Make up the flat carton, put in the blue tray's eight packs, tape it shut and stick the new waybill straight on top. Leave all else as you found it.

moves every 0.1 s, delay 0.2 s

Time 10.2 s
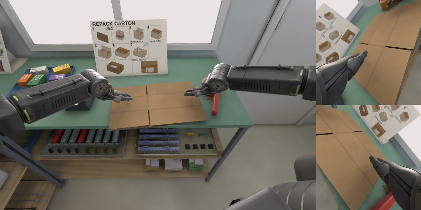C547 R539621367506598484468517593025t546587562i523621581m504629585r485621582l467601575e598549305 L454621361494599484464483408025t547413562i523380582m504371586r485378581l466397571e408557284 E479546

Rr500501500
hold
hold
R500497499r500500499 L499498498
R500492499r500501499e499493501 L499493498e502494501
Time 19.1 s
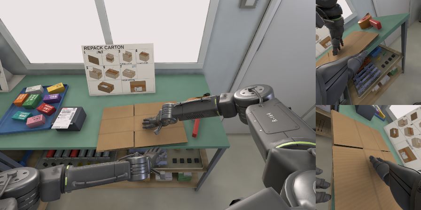C546 R494663359513599489429517569029t546587562i523623578m503635577r485624579l467601574e563576323 L494665316517598487479491403025t547413562i523380582m504371586r485378581l466397571e414595273 E479546

Rm501491512 L499500502
Ri500497504m501490513 L499500506
Ri500496505m501489514r500495506 L498500509e503495505
Rm501486515 L498500511
Rm501485517r500495506 L498500510
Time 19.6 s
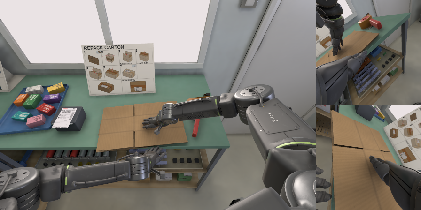C546 R494663359512599489429516569028t546587562i523622579m503634578r485624580l467601574e563576323 L494666317517598487479491403025t547413562i523380582m504371586r485378581l466397571e415594274 E479546

Rm501484516r500495506
L499499505m499498497
Ri500497503m501484516r501495505 L500497503r499498498
Rm502485515r501495505 L500495502m498496496
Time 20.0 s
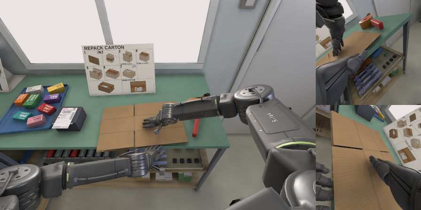C546 R493663360512599489429516569027t546587562i522621581m503633580r485622582l467601574e563576324 L493666319518598488479492403023t547413562i523380582m505374589r486380584l466397571e415594275 E479546

Rm502485515 L500492502m497496496r498496496
Rm502485516r501496504 L499488503m497495495r498496495
Rm501484516 L499485504m497495494r498496496
Rm501483517 L498483506m497494493
